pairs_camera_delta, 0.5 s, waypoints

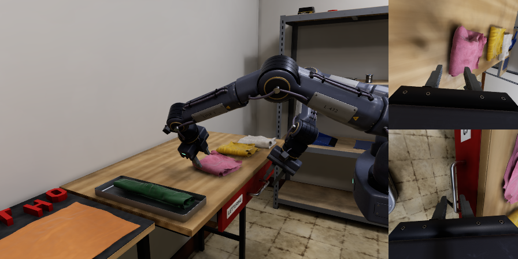R 288 188 1089, -40 79 46, -76 -57 31, 27. L 30 102 1027, 33 62 71, 51 -75 42, 47. Base. Camera 1219, -3 -97 -24

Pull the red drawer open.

R: position x=-20 y=+40 z=+23 | base forward=+0 left=+0 turn_left=+0.0
